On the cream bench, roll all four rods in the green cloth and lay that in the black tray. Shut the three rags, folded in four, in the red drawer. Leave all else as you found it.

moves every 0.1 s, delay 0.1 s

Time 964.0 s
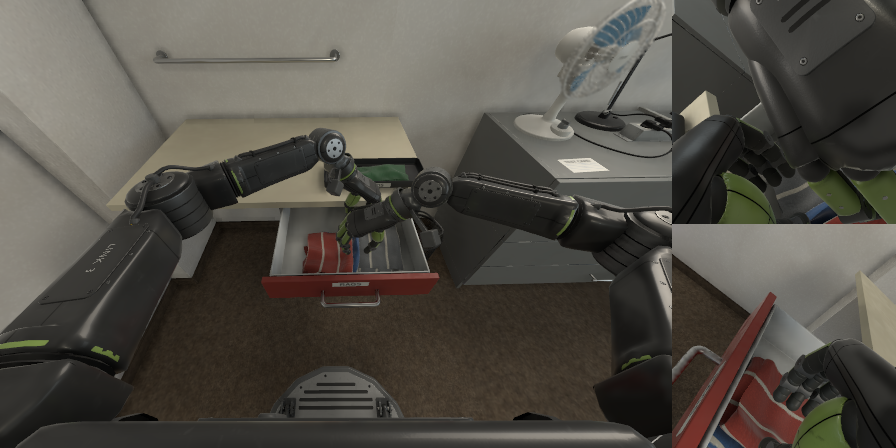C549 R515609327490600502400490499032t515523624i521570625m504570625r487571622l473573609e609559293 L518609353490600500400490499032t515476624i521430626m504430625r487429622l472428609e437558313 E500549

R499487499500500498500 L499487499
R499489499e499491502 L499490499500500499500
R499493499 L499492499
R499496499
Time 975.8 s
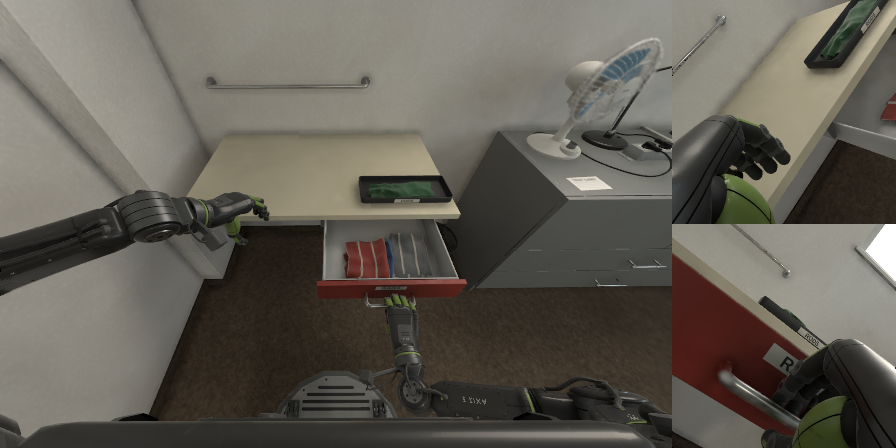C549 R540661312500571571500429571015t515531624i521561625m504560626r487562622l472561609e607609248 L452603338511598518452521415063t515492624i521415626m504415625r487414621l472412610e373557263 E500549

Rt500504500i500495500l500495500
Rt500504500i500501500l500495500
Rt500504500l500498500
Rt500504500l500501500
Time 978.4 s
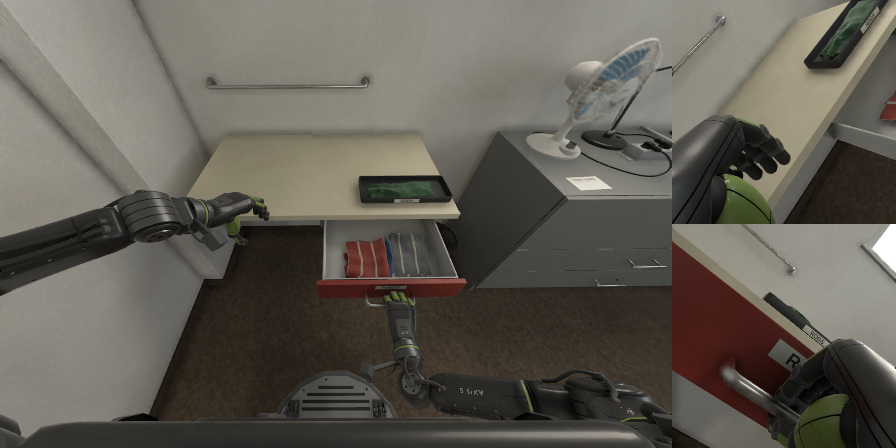C549 R540663316500572570499430572000t515543623i521552623m505553622r488557620l473558609e607609252 L452603338510598518452521415063t515492624i521415626m504415625r487414621l472412610e373557263 E500549

R501492524m500498499r500499500l500499500
R500492524t505530484i498490495
R500492524r500499500
R501492524
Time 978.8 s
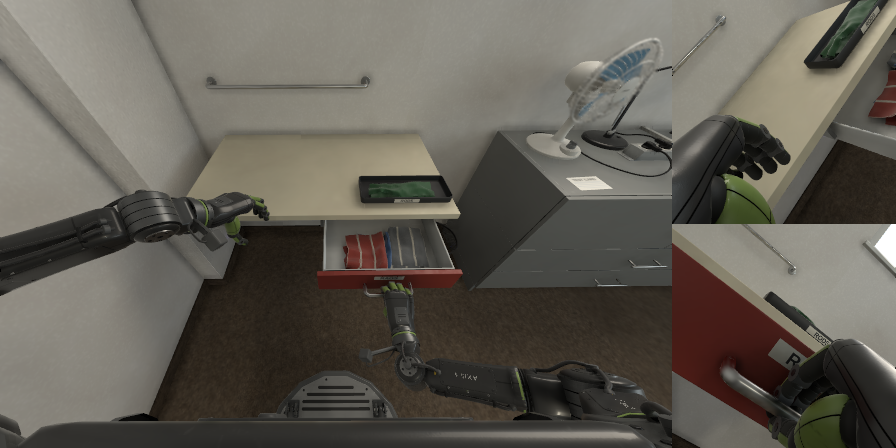C549 R540663324499572570499430572000t515543623i522551623m505552622r488556620l473558609e606609254 L452603338510598518452521415063t515492624i521415626m504415625r487414621l472412610e373557263 E500549

R501492523r500499500
R501491523r500499500
R501491524e498497513
R501491524r500499500e497497514
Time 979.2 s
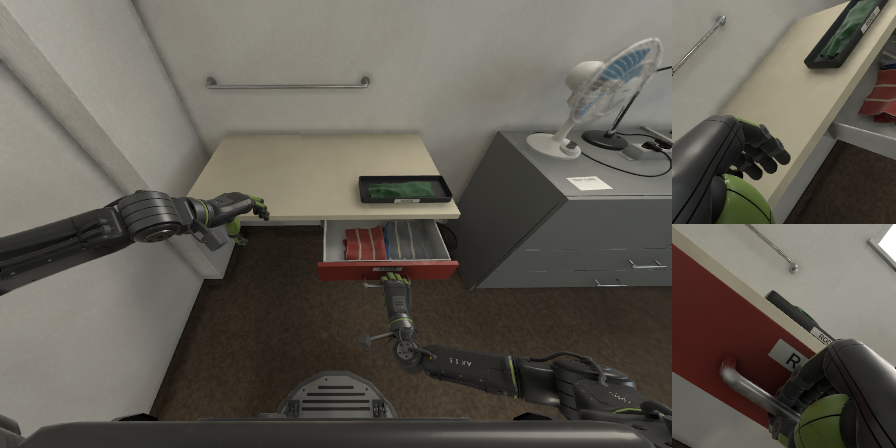C549 R540663332499572570499430572000t514543623i520551623m505552622r488555620l473558609e604609258 L452603338511598518452521415063t515492624i521415626m504415625r487414621l472412610e373557263 E500549

R501491524
R501491524r500499500
R501491524
R501491523r500499500
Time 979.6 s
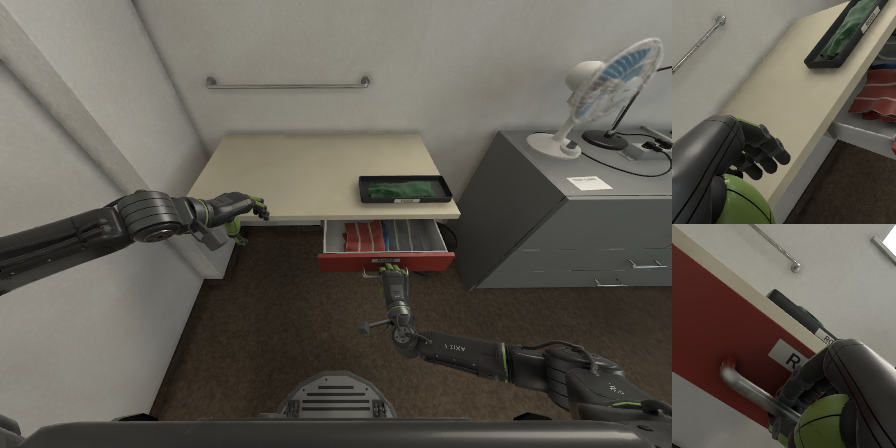C549 R540663340499571570499430571000t514543623i520551623m505552622r488554620l473558609e602609262 L452603338511598518452521415063t515492624i521415626m504415625r487414621l472412610e373557263 E500549

R501491523
R501491524r500499500
R501490524
R502490523r500499500
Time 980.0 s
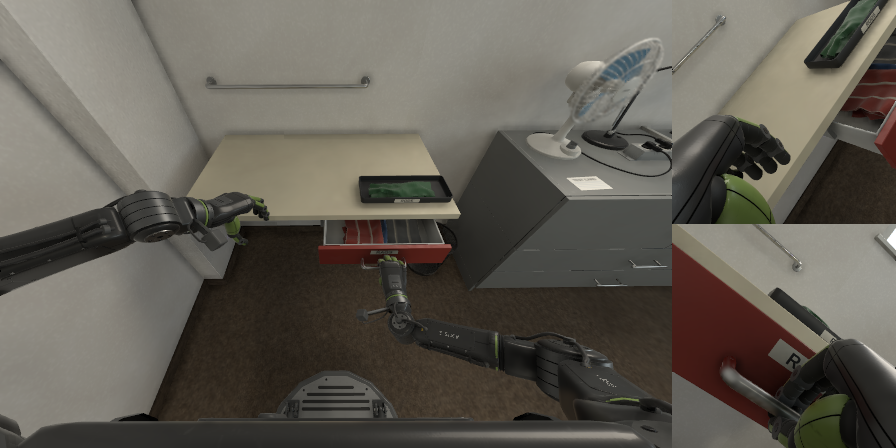C549 R540663347499571570499430571000t514543623i520551623m505552622r488553620l473558609e600609265 L452603338511598518452521415063t515492624i521415626m504415625r487414621l472412610e373557263 E500549

R502490523e496495513
R501490524502501501500r500499500e495495514
R501490524
R502490523r500499500
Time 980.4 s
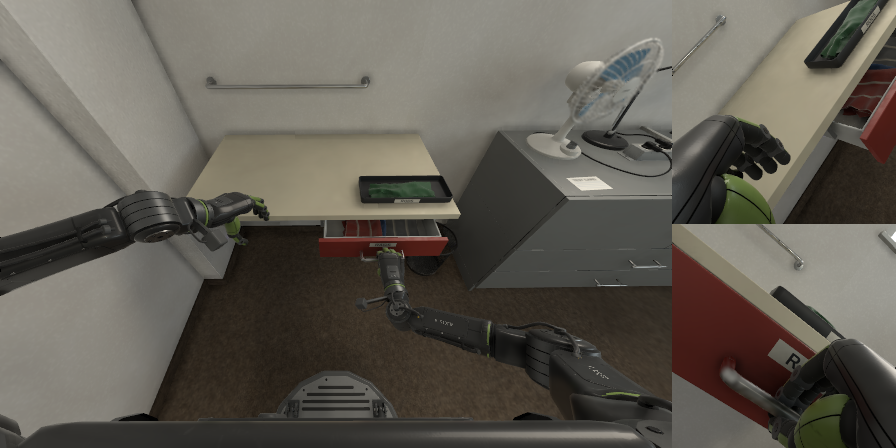C549 R540663355499571570500430571000t514543623i520551623m505552622r488552620l473558609e598608269 L452603338511598518452521415063t515492624i521415626m504415625r487414621l472412610e373557263 E500549

R502490523
R502490523r500499500
R502490523
R502490522r500499500
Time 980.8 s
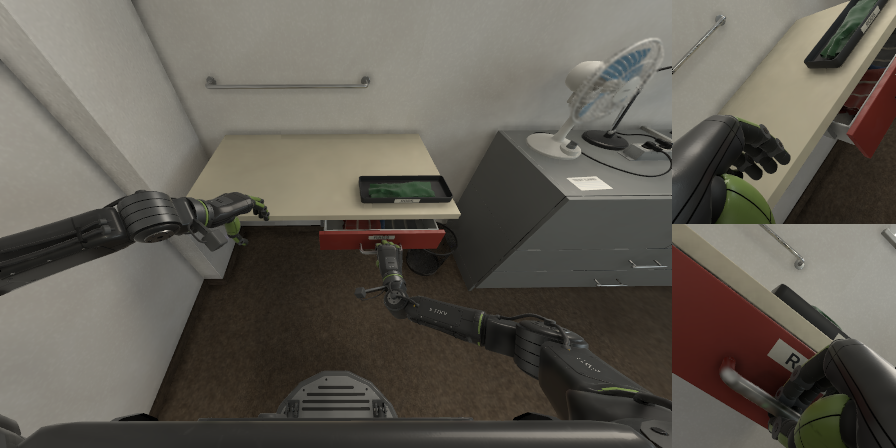C549 R540663363499571570500430571000t515543623i520551623m505552622r488552620l473558609e595608272 L452603338511598518452521415063t515492624i521415626m504415625r487414621l472412610e373557263 E500549

R502489520
R502489516r500499500
R502490513
hold
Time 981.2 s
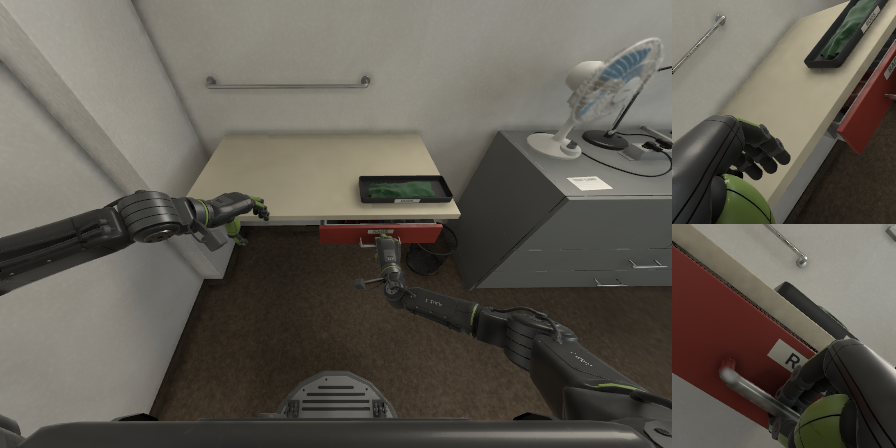C549 R540663368499571570500430571000t515543623i520551623m505552622r488551620l473558609e592608275 L452603337511598518452521415063t515492624i521415626m504415625r487414621l472412610e373557263 E500549

hold
hold
R502490506502500501500r500501500
R502490507503500501500
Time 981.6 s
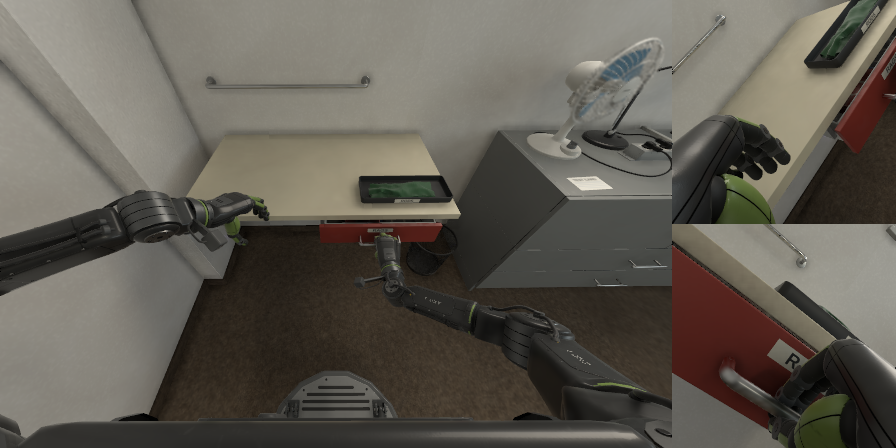C549 R540663370499571571500429571000t514543623i520551623m505552622r488550620l473558609e591608276 L452603337511598518452521415063t515492624i521415626m504415625r487414621l472412610e373557263 E500549

R502490507505501500500
R502489508506501500500r500499500
R502489509507501500500
R502489510508501500500
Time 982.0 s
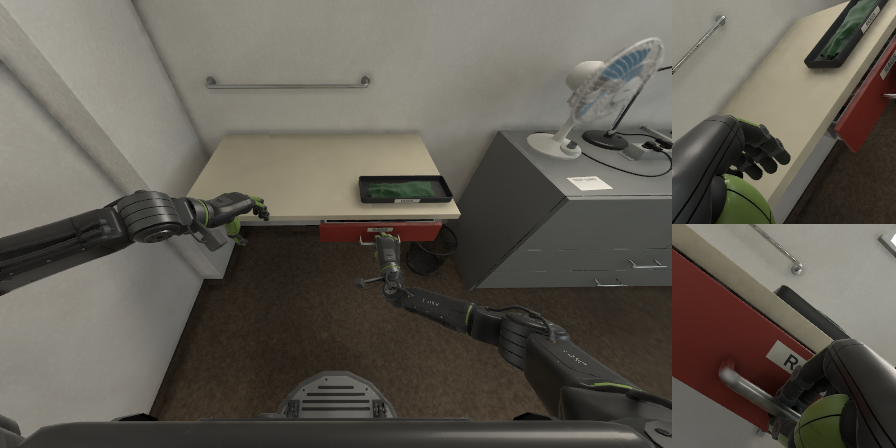C549 R540662371498567574500425567000t515543623i520551623m505552622r488551620l473558609e590609276 L452603337511598518452521415063t515492624i521415626m504415625r487414621l472412610e373557263 E500549

R503489510509501500500
R502489510509501500500r500501500
R502489509508501500500
R502489509507501501500
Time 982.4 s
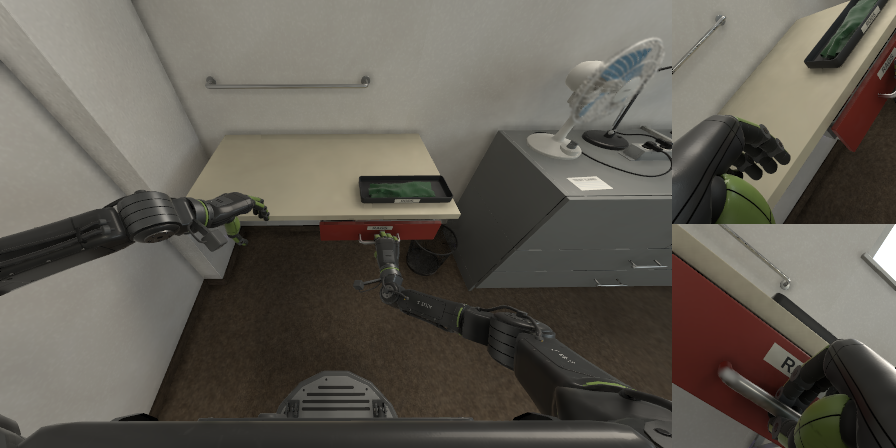C549 R540662373499558581499419558000t515543623i520551623m505552622r488550620l473558609e586610276 L452603337511598518452521415063t515492624i521415626m504415625r487414621l472412610e373557262 E500549

R502489508506501501500r500499500
R502489507
R502489506503501500500
Rr500501500
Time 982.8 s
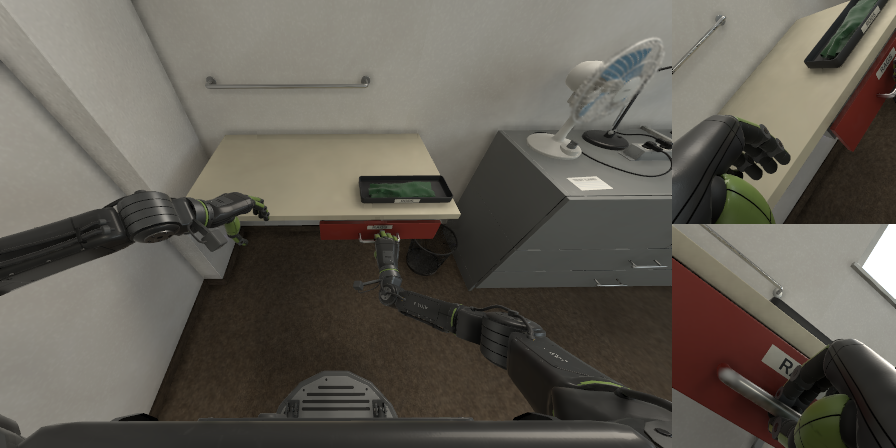C549 R540662374499554584500416554000t515543623i520551623m505552622r488550620l473557609e583611277 L452603337511598518452521415063t515492624i521415626m504415625r487414621l472412610e373557262 E500549

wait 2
R502489506r500499500
R502489507
R502489509
R502489510r500501500
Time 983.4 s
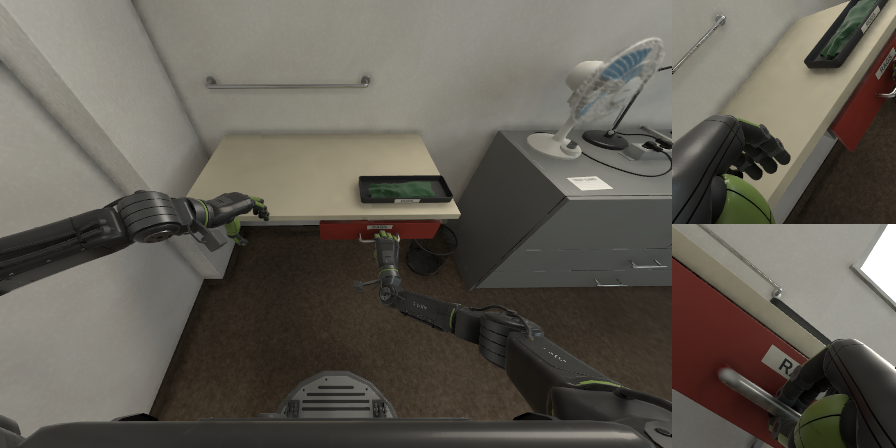C549 R540662374499553585500415553000t514543623i520551623m505552622r488550620l473557609e582611277 L452603337511598518452521415063t515492624i521415626m504415625r487414621l472412610e373557262 E500549

R502489510
R502488510
R502488510r500499500
R502488510
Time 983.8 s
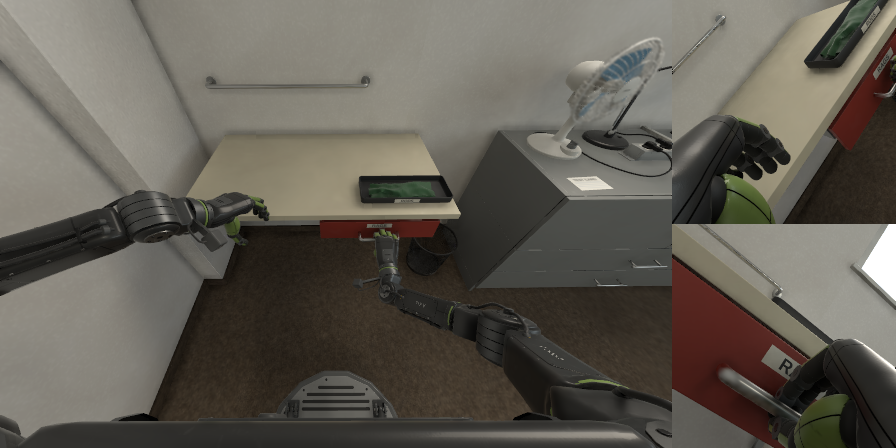C549 R540662376499553585500415553000t514543623i520551623m505552622r488551620l473557609e581611278 L452603337511598518452521415063t515492624i521415626m504415625r487414621l472412610e373557262 E500549

R502488511
R502488511r500501500
R502488510
R502488509
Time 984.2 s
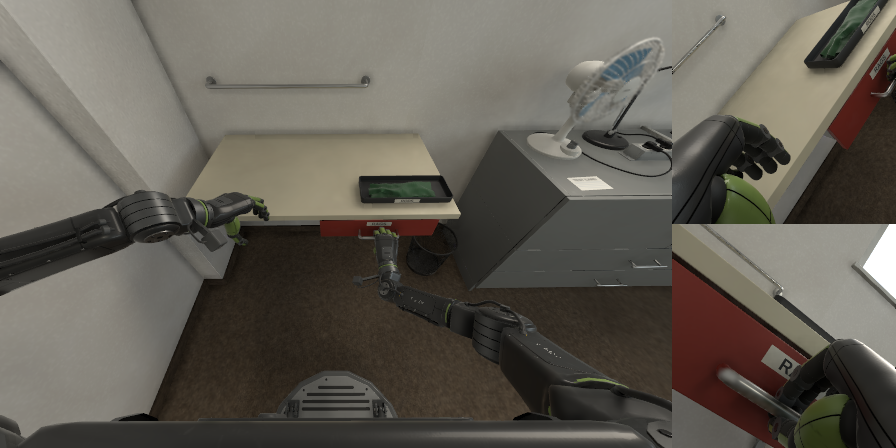C549 R540662378499553585500415553000t515543623i520551623m505552622r488550620l473557609e580611279 L452603337511598518452521415063t515492624i521415626m504415625r487414621l472412610e373557262 E500549

R502488509r500499500
R502488509
hold
Rr500501500
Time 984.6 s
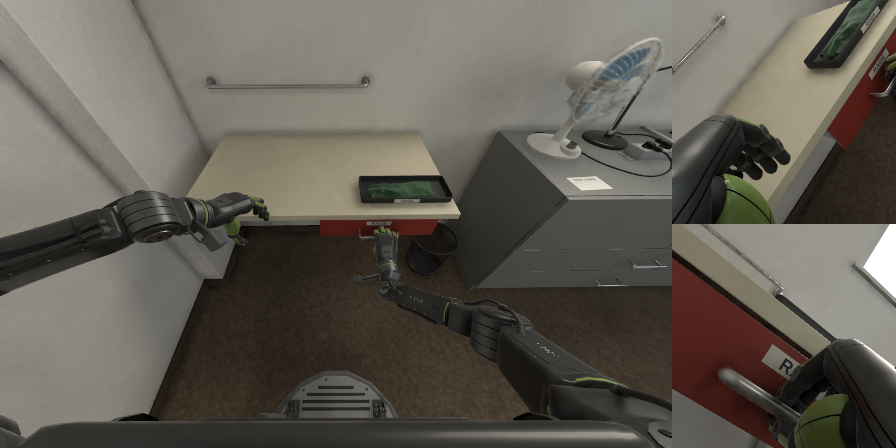C549 R540662379499553585500415553000t514543623i520551623m505552622r488550620l473557609e579611280 L452603337511598518452521415063t515492624i521415626m504415625r487414621l472412610e373557263 E500549

Rr500502501
hold
Rr500499500
R502488510r500500499
R502488511
R502487512501501500500r500501500
